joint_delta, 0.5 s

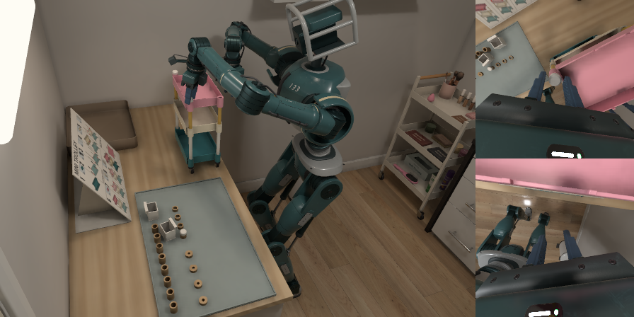R joints 107 58 -82 134 -69 99 49, 303 -197 297, 1 0 -100, 48 -88 0, 34. L joints 114 9 -90 76 -74 90 38, 488 -32 365, 15 -10 -98, -51 -86 1, 35. Torso joints 419. Base. Camera 608 1200 1049, -20 -76 -61, -98 20 7

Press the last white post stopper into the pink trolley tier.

L526496517463518536477503 B500500500
